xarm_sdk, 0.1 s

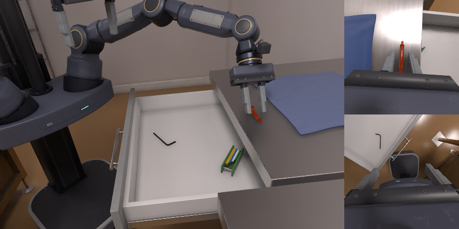R 445 8 393, 0 0 -100, 0 -100 0, 110. L 755 264 164, 40 -41 -82, -71 -70 0, 30. Camera 973 -307 516, -58 62 -52, 76 65 -7
right.set_servo_cartesian([445.3, 8.0, 393.1, 179.9, 0.1, 0.0])
right.set_gripper_position(850)
left.set_servo_cartesian([754.7, 263.8, 164.2, -179.9, -35.0, -45.3])
left.set_gripper_position(229)

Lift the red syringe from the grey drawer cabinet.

right.set_servo_cartesian([445.5, 7.9, 393.0, 180.0, 0.1, 0.0])
left.set_servo_cartesian([755.3, 262.9, 160.1, -179.9, -35.0, -45.3])
